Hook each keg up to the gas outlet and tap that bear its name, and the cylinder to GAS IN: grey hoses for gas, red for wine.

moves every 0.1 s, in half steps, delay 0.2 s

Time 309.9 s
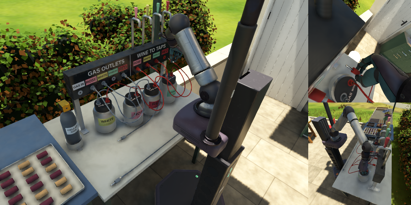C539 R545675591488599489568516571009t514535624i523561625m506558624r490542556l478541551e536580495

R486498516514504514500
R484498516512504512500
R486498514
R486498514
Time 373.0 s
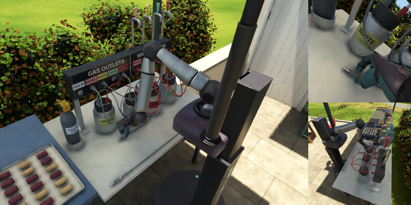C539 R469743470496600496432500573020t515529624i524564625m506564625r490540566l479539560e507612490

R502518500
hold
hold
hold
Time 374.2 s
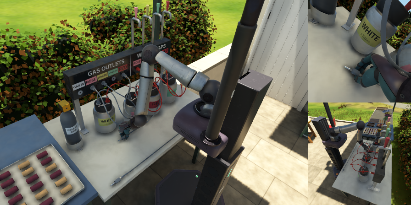C539 R469747470496600496432500573014t515532625i524562626m506560625r490540566l479539560e505617490

Rt501507498i500496499m500500499
Rt501515496i500493498m500497498r500500497l500500498
R504502498t502522493i499490497m500494496l501500497
Ri498490497m499492496r500500497
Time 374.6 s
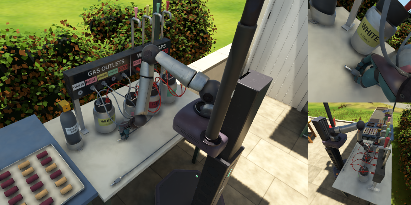C539 R468747470496600497432500573013t515532624i523561625m506558625r490540566l479539560e505617490

Rr500500497l501501497
Ri498489497r500500497
Rl500500498
Rt502520493r500500497l500500498
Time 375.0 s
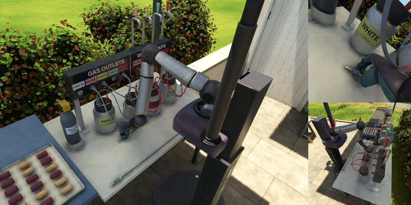C539 R469748470496600496432500573011t515534624i523561625m506558625r490540562l479540556e505617490

hold
Rm500491496r500501497l500501498
hold
R516498490498500502500t503525490i498487495m500489495r500501498l500501498
R538494472494502502500t503526489i498486495m499488495r500501498
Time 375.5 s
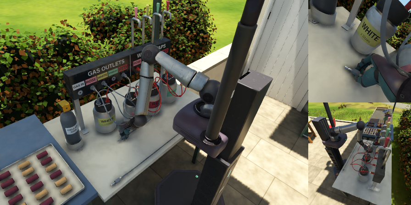C539 R469747470496600496432500573011t515534624i523561626m506558625r490540559l478540553e505617490

R568488454486504504500t503527489
R596480446476508506500r500501499l500501499e528506544
R614474448466512508500
R622470458458516506500
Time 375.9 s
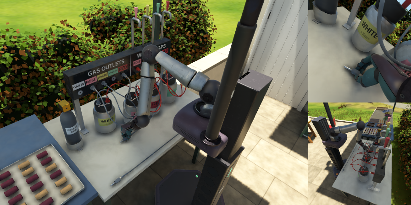C539 R473747466495600493432502574010t515534624i524560626m505558625r490542556l478541551e506617491

R622466468454518502500
R618462478452518498500
R614460488454518494500
R610458498454520490500
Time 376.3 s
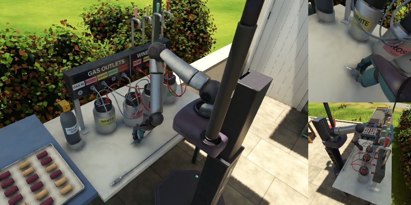C539 R492742458491596473438515577010t514534624i524560626m505558625r490542556l478542551e515618503

R606454506456520486500
R602450510456522484500
R598446516458522480500
R596442520460522478500
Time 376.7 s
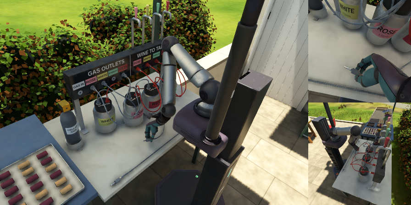C539 R510735456490586451448538577010t514534624i524560626m505558625r490542556l478542551e533613517

R592436526460522476500
R588430530462522474500
R586422536466522470500
R582414542468522468500
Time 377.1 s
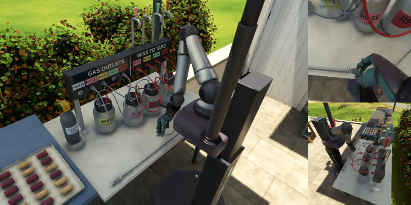C539 R526726459492574433463560571010t514534624i524560626m505558625r490542556l478542551e556598519

R576404548472524466500
R568394554474524464500
R562386558480524462500
R554380562486522458500
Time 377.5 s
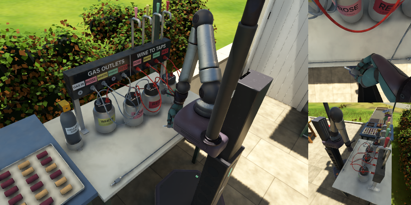C539 R540712465494561421485578561010t514534624i524560626m505558625r490542556l478542551e565574502

R546376564492522458500
R538372568498522456500
R524370568506522458500
R510372570514522458500
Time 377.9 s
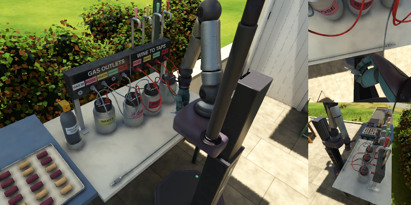C539 R550693474495554416510584554010t514534624i524560626m505558625r490542556l478542551e564558474

R492376566520522462500
R474384560526522466500
R454396554532520470500
R438410546538520476500
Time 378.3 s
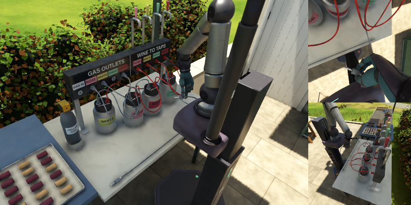C539 R552673485497560420536575555010t514534624i524560626m505558625r490542556l478542551e570553457

R420424538540522480500
R406438528542522486500
R392452522544522490500
R382464514544524494500
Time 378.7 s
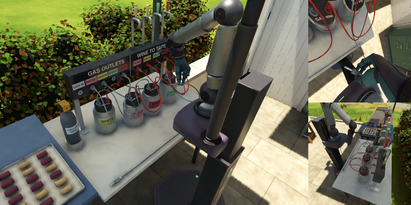C539 R544658493499575434554556562010t514534624i524560626m505558625r490542556l478542551e574552449

R372476510544524498500
R366488506544524500500
R360500505542524502500
R358510503540524504500
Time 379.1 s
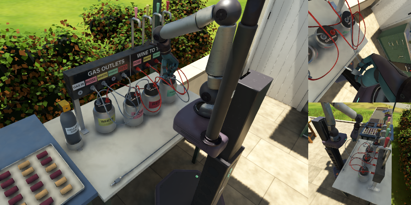C539 R522651498495591458567535566010t514534624i524560626m505558625r490542556l478542551e569553452

R360522505536520508500
R362532505530516510500
R366542510522510512500
R370550514516504512500
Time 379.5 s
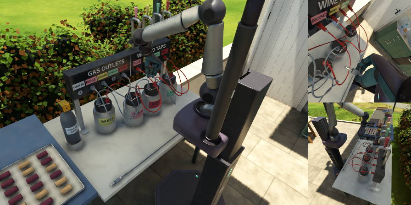C539 R501653499490597478574522564010t514534624i524560626m505558625r490542556l478542551e558555457

R378562522510500512500
R388572528508498512500
R406576532e412558540
R426574534504498506500
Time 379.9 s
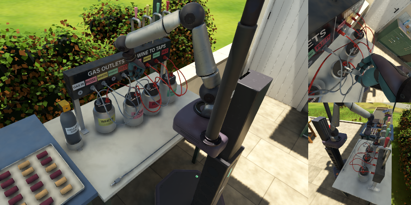C539 R479661502484598489575520563010t514534624i524560626m505558625r490542556l478542551e541562463

R452558528
R476536518
hold
hold
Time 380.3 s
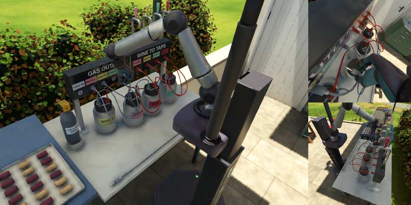C539 R465673507481598491574520564010t514534624i524560626m505558625r490542556l478542551e528571468

R502498502
hold
hold
hold
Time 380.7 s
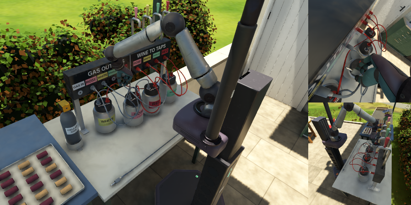C539 R463675508480598491574521565010t514534624i524560626m505558625r490542556l478542551e526572469

hold
hold
R496498506500502500500
R490498514498504500500
R484500520
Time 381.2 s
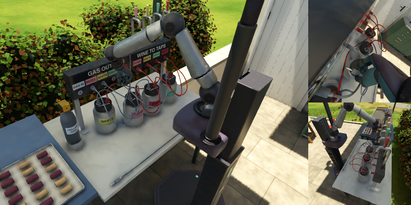C539 R463675508480598491574521565010t514534624i524560626m505558625r490542556l478542551e526572469

R482500522498504500500
R484498520500504500500
R486498516
R488498514
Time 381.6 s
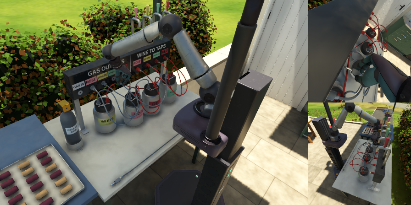C539 R460675512480598491575521563010t514534624i524560626m505558625r490542556l478542551e524575471

R490498514500500500500
R494498510
hold
hold
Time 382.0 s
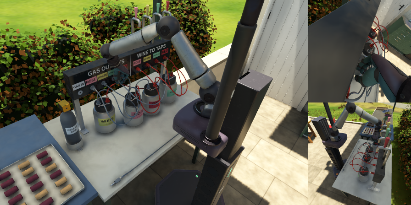C539 R458675514480598491576521562010t514534624i524560626m505558625r490542556l478542551e522577472

hold
R502498502
R500498504
R496498508
R494498510
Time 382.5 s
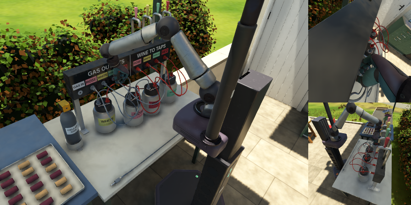C539 R457675514481598491576521562010t514534624i524560626m505558625r490542556l478542551e522577472

R490496514
R488498514500502500500
R484496518500504500500
R482498520
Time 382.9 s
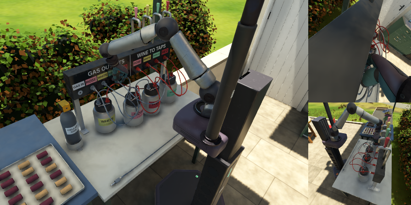C539 R456675516481598491576521562010t513534624i523560626m505558625r490542556l478542551e521579473

R482498520500504500500
R480498520500504502500
R478498520
R478498522
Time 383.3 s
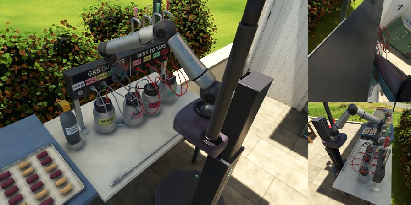C539 R454675518482598490577520560010t511534624i523560626m505558625r490542556l478542551e518581474

hold
R488498514
hold
hold
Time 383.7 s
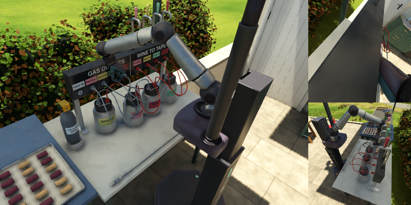C539 R452675519481598490578521559010t510535624i523561626m504559626r490542556l478542551e517584475

R502498500
R508498494
R510498494
R508498494500500500500
R508498496
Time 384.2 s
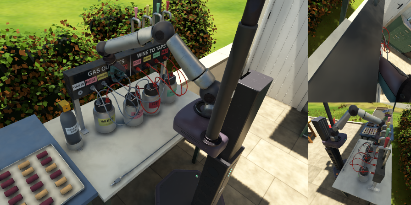C539 R452675519481598491578521559010t511535624i524560626m505559626r490542556l478542551e517583475

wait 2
R504498498t505524490i498487495m500488494r499501501l500499501
R504498500t504512496i499494498m501496497r500499504l501498502
Rt503498499i499502499m501504499r500498508l501499505
R502498500t502494501i500505500m501507500r500499505l501498505
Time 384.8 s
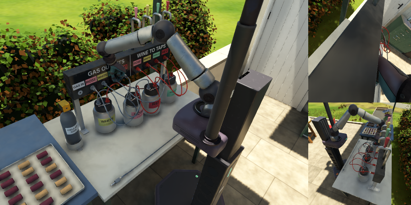C539 R453675519481598491578521559010t512535624i524560626m505559625r490542556l478542551e518582475

Rt502493501i499505500m500507501r500500503
Ri500504500m500505501r500500502l500500502
Rt501498500i500501500m500501500r500499503l500500502
R504500500r500500502
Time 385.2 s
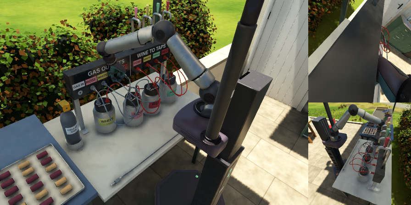C539 R453675519481598491578521559020t515530624i524565625m506565625r490541563l479539556e518582475

R508496496t500502500i500498500m500498500r500500502l500500502
R516490490
R526482482
R538472472l501499501
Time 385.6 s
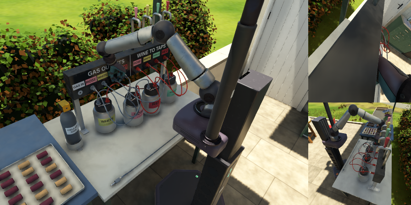C539 R453675519481598491578521559022t515528625i524565625m506565625r490540566l478540559e518582474

R550464460500498500500e546452482
R556452448500496500500
R560440434500488500500
R556432418500480500500
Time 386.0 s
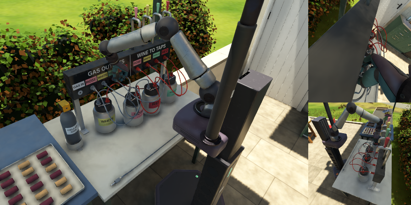C539 R458671515481598491578521559020t515529625i524564625m506565626r490540566l479539560e522577472

R550428404500470498500
R542430394502466498500
R534436386504462496500
R528446378504458496500
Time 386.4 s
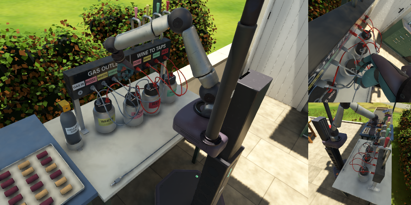C539 R466661502481598489571521567020t515529625i524564625m506565626r490540566l479539560e534566465

R522462372504456496500
R518478368504454496500
R514496368504454496500
R512516368506454498500
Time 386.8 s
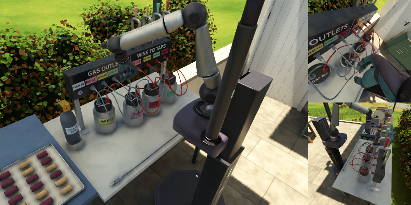C539 R471652483486598488555518582020t515529625i524564625m506565626r490540566l479539560e545559456

R510534370506454498500
R508550374506454498500
R506562380506454498500
R504572384504456500500
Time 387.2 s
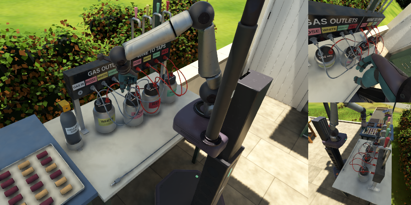C539 R473653461491599488531514594020t515529625i524564625m506565625r490540566l479539560e549557450

R504578388504456500500
R504586392504458500500e442526476
R502590398504458500500
R500596402504458502500
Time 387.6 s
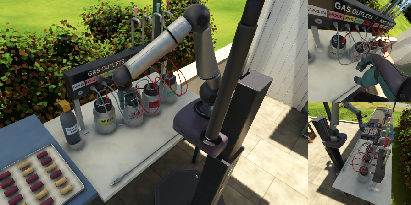C539 R473665441495599490506511599020t515529625i524564625m506565626r490540566l479539560e544559446

R500600406504458502500
R500604408504460502500
R498606414506460502500
R496608418506460504500
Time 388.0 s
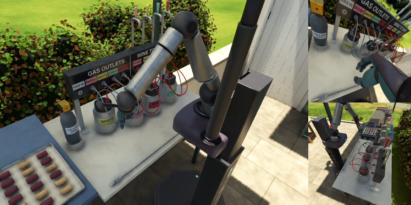C539 R473680425497600491482508598020t515529625i524564625m506565625r490540566l479539560e532565441

R494612422504460504500e432572434
R494616428504460504500e434578434
R492618436504460504500
R492622442504460504500
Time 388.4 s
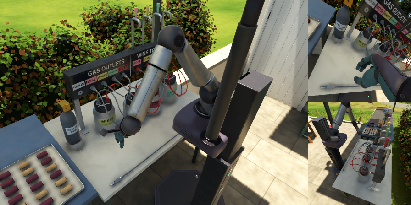C539 R472698411497600494460504592020t515529625i524564625m506565625r490540566l479539560e521575430

R494624450502462504500
R494624460502466504500
R496618472502472504500
R498604482502478502500
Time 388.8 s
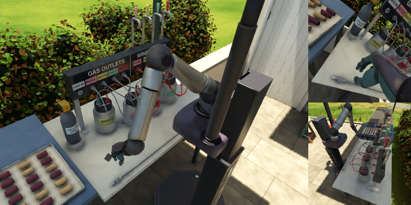C539 R470719401497600496441501581020t515529625i524564625m506565626r490540566l479539560e511589419

R500578492500486502500e476570472
R500546498e486540488
hold
hold
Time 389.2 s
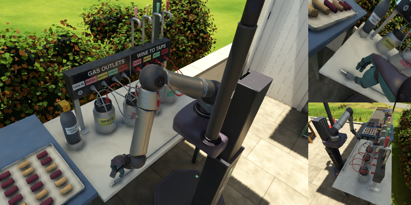C539 R469737397497600497430500572020t515529625i524564625m506565626r490540566l479539560e506603410

hold
hold
R502512498500502500500
R502524496500504500500
R504534498
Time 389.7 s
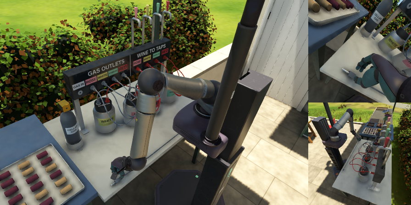C539 R469739397496600496429500571020t515529625i524564625m506565626r490540566l479539560e505605409

R502534500
R502530500
R502524500
R502516500
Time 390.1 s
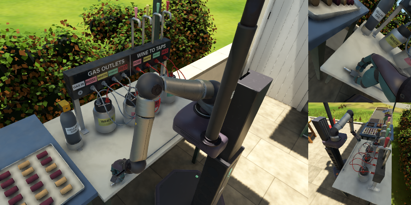C539 R469745396496600496431500572020t515529625i524564625m506565626r490540566l479539560e504611407

R502510502
R502506502
hold
hold
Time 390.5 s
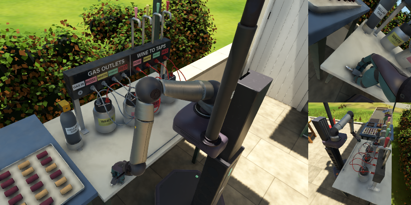C539 R469747396496600496431500572020t515529625i524564625m506564625r490540566l479539560e504613407

Rt500506499i500495500m500495500
Rt500506500
Ri500495500
Rt500501500i500499500m501500500
Rt501508497i499496498m500497498r500500499l500500499
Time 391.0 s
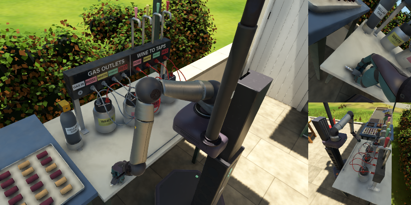C539 R469747396496600496431500572015t515532625i524562626m506561625r490540566l479539560e504613407

Rt501516494i498492497m500494497r500500497l500500497
Rt502520492i498490496m499491496l501500497
Rr500500497
Rt502518494i499490497r500500497l501501497
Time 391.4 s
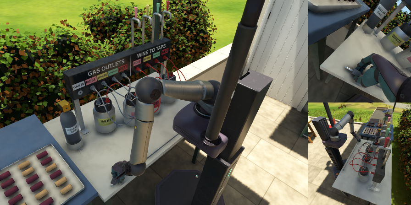C539 R469748396496600496431500572013t515533624i524561625m507560625r490540565l479539559e504613407

hold
Ri498490497r500500497
Rr500500497l500500498
hold
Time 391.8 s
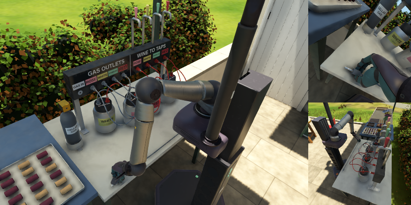C539 R469748396496600496431500572011t515534624i524560625m506560624r490540561l479540555e504613407

R498486498t504523491i498487495m500490496r500501497l500500498
R490460490500502500500t504524490l500501498
R480426480498506498500t504522492
R472400474496512496500t503517494i498490497m499492497r499501499
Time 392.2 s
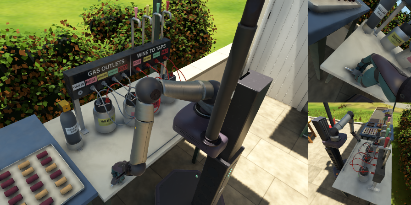C539 R469747396496600496431500572011t515534624i524560625m506559624r491541558l479540553e504611407

R466384470496518494500l500501499e510432546
R462376470494522494500t503519493r499501499e510436550
R460372468492526492500t503521492i497488496m500491496r500501499e510442550
R458372470492530492500t504524491i497486495m500489495r500502499e512450544
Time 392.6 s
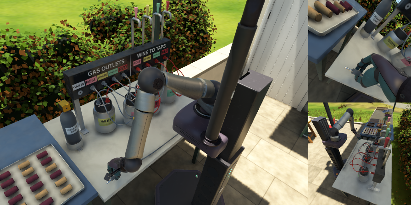C539 R464731392498600495436503577011t515534624i524561625m506559625r490542557l479541551e506600414

R456370472490532492500t504525490e510458540
R454370476488536492500
R452372482486538492500
R450378488486542492500
